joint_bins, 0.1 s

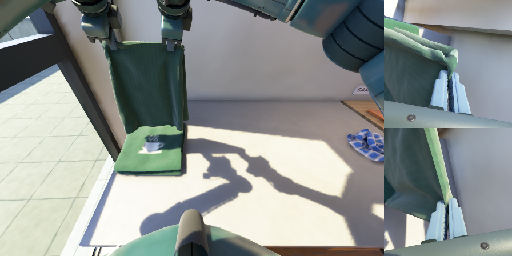R joints 115 4 -88 67 -101 75 -28, 603 63 1237, 66 18 -73, 74 1 67, 5. L joints 106 37 -73 86 63 -97 -43, 604 231 1239, 65 17 -74, 75 1 66, 5. Torso joints 402. Base. Head 0 41. Camera 113 0 1338, 75 0 -66, 0 -100 0

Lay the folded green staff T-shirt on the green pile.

128 129 128 129 128 128 128 11 128 128 128 128 128 128 128 0 128 128 133 128 128 128
